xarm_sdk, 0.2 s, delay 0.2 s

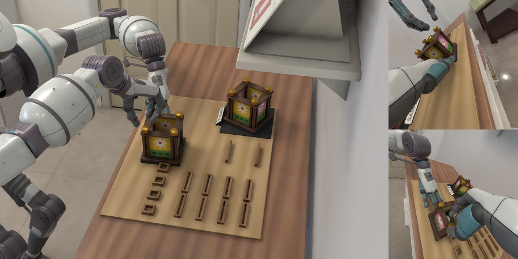R 607 151 166, 0 2 -100, 45 89 2, 29, tips 21 33 153, 34 83 155, 9 82 155. L 543 354 5, 16 9 -98, -65 76 -3, 37, tips 73 -128 92, 37 -179 118, 5 -191 124. Base. Camera 1351 -858 1114, -39 68 -62, 87 49 0
right.set_servo_cartesian([607.1, 150.6, 165.6, 178.9, -0.8, 153.1])
right.set_gripper_position(204)
right.move_thumb(20.9, 33.5, 153.3)
right.move_index(33.9, 82.5, 154.6)
right.move_middle(8.7, 82.5, 154.7)
left.set_servo_cartesian([543.1, 354.3, 5.0, -178.0, 10.1, -139.3])
left.set_gripper_position(262)
left.move_thumb(72.6, -127.9, 91.8)
left.move_index(37.0, -178.9, 117.6)
left.move_middle(4.9, -191.1, 124.3)
base.move(0.0, 0.0, 0.0)

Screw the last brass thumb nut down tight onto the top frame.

right.set_servo_cartesian([608.5, 150.6, 164.8, 179.0, -0.9, 153.1])
right.set_gripper_position(206)
right.move_thumb(21.1, 33.5, 153.4)
right.move_index(33.9, 82.6, 154.6)
right.move_middle(8.7, 82.0, 155.1)
left.set_servo_cartesian([544.0, 354.3, -5.2, -179.6, 9.9, -139.8])
left.set_gripper_position(248)
left.move_thumb(72.3, -128.0, 91.8)
left.move_index(37.9, -176.3, 120.0)
left.move_middle(6.2, -189.3, 126.6)
base.move(0.1, -0.1, 0.0)
